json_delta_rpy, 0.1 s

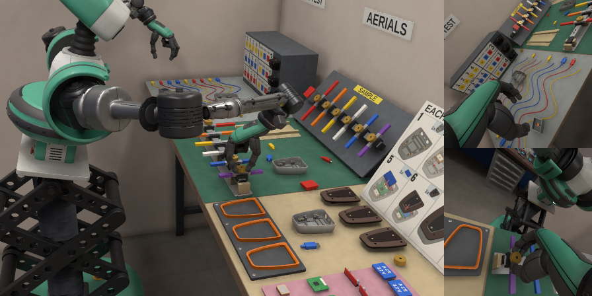R 465 -290 73, -1 -1 -100, -92 39 0, 17, tips 14 32 123, 24 65 125, 6 64 124, -10 40 62, -21 39 55. L 399 500 173, 0 1 -100, -90 43 0, 50, tips 15 -14 125, 24 -79 125, 7 -80 125, -10 -40 66, -21 -39 59. Base. Camera 64 -1384 670, 27 86 -42, 96 -28 4

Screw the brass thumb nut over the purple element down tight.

{"right": {"position": {"x": -0.1, "y": -0.6, "z": 0.1}, "rotation": {"roll": -0.2, "pitch": -0.4, "yaw": -12.0}, "grip": 0.03, "thumb": {"thumb_x": 0.3, "thumb_y": 2.0, "thumb_z": 0.4}, "ring": {"ring_x": 0.1, "ring_y": 0.0, "ring_z": -1.8}, "little": {"little_x": -0.5, "little_y": 0.0, "little_z": -1.6}}}
